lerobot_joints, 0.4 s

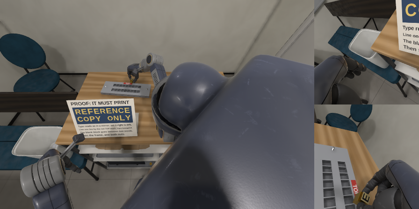R joints 65 32 -18 79 42 -73 -31, 485 -523 79, 20 12 -97, 96 -21 17, 5, tips 15 33 124, 15 62 125, 7 44 67, -10 41 60, -21 40 54. L joints -34 17 -6 108 -21 -95 33, 428 3 97, 0 0 -100, -100 0 0, 96, tips 15 12 123, 21 -106 124, 4 -106 125, -13 -107 122, -28 -104 102. Torso joints 588. Base. Head -62 54. Camera 67 -67 639, 27 -52 -81, -88 -47 0
{"right_j1.pos": 64.7, "right_j2.pos": 31.6, "right_j3.pos": -17.8, "right_j4.pos": 79.0, "right_j5.pos": 42.2, "right_j6.pos": -73.3, "right_j7.pos": -30.7, "right_grip.pos": 6, "right_thumb_x.pos": 14.6, "right_thumb_y.pos": 32.5, "right_thumb_z.pos": 124.3, "right_index_x.pos": 15.3, "right_index_y.pos": 61.8, "right_index_z.pos": 125.4, "right_middle_x.pos": 6.6, "right_middle_y.pos": 44.0, "right_middle_z.pos": 67.1, "right_ring_x.pos": -9.7, "right_ring_y.pos": 40.6, "right_ring_z.pos": 60.3, "right_little_x.pos": -21.4, "right_little_y.pos": 40.4, "right_little_z.pos": 53.9, "left_j1.pos": -33.8, "left_j2.pos": 16.9, "left_j3.pos": -6.3, "left_j4.pos": 108.4, "left_j5.pos": -21.2, "left_j6.pos": -95.2, "left_j7.pos": 32.6, "left_grip.pos": 100, "left_thumb_x.pos": 15.0, "left_thumb_y.pos": 12.0, "left_thumb_z.pos": 123.1, "left_index_x.pos": 21.1, "left_index_y.pos": -105.7, "left_index_z.pos": 124.2, "left_middle_x.pos": 4.0, "left_middle_y.pos": -106.2, "left_middle_z.pos": 125.3, "left_ring_x.pos": -12.6, "left_ring_y.pos": -106.9, "left_ring_z.pos": 121.5, "left_little_x.pos": -28.2, "left_little_y.pos": -104.4, "left_little_z.pos": 102.2, "t1.pos": 587.8, "forward.pos": 0.0, "left.pos": 0.0, "turn_left.pos": 0.0, "pan.pos": -62.1, "tilt.pos": 54.0}

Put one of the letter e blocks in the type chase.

{"right_j1.pos": 60.7, "right_j2.pos": 45.4, "right_j3.pos": -19.5, "right_j4.pos": 55.1, "right_j5.pos": 60.7, "right_j6.pos": -79.1, "right_j7.pos": -54.5, "right_grip.pos": 0, "right_thumb_x.pos": 15.6, "right_thumb_y.pos": 38.4, "right_thumb_z.pos": 122.7, "right_index_x.pos": 15.7, "right_index_y.pos": 56.7, "right_index_z.pos": 124.0, "right_middle_x.pos": 6.5, "right_middle_y.pos": 43.9, "right_middle_z.pos": 66.9, "right_ring_x.pos": -9.8, "right_ring_y.pos": 39.9, "right_ring_z.pos": 60.8, "right_little_x.pos": -21.2, "right_little_y.pos": 40.4, "right_little_z.pos": 53.8, "left_j1.pos": -33.8, "left_j2.pos": 17.0, "left_j3.pos": -6.3, "left_j4.pos": 108.6, "left_j5.pos": -21.2, "left_j6.pos": -95.4, "left_j7.pos": 32.6, "left_grip.pos": 100, "left_thumb_x.pos": 15.0, "left_thumb_y.pos": 12.0, "left_thumb_z.pos": 123.1, "left_index_x.pos": 21.1, "left_index_y.pos": -105.7, "left_index_z.pos": 124.2, "left_middle_x.pos": 4.0, "left_middle_y.pos": -106.2, "left_middle_z.pos": 125.3, "left_ring_x.pos": -12.6, "left_ring_y.pos": -106.9, "left_ring_z.pos": 121.5, "left_little_x.pos": -28.2, "left_little_y.pos": -104.4, "left_little_z.pos": 102.2, "t1.pos": 587.2, "forward.pos": 0.2, "left.pos": 0.1, "turn_left.pos": 0.0, "pan.pos": -61.9, "tilt.pos": 54.0}
